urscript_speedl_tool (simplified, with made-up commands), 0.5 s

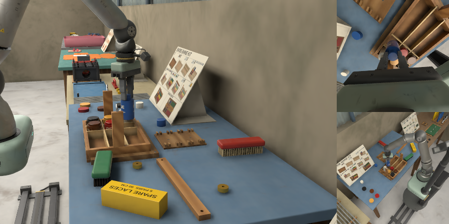R -146 292 1198, 0 100 -1, -49 -1 -87, 27. Base. Camera 441, 0 28 96, 100 0 0

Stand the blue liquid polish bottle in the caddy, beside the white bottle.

speedl(in_tool([0.000, 0.000, 0.018, 0.00, 0.00, 0.00]), a=5)
rq_move(255)
set_base([0.000, 0.000, 0.000])
